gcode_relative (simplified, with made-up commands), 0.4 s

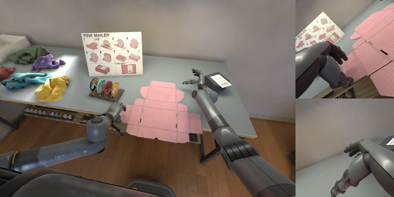R 813 -161 69, 59 70 -40, 81 -51 30, 96, tips 17 -13 122, 29 106 123, 6 108 125, -18 107 121. L 453 221 35, 31 1 -95, -95 1 -31, 50, tips 16 -13 123, 27 -80 125, 6 -80 125, -16 -80 121. Base. Head 10 50. Camera 125 13 608, 63 11 -77, 17 -98 0

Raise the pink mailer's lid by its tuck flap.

T2 G91 G1 X10.1 Y-0.4 Z0.6
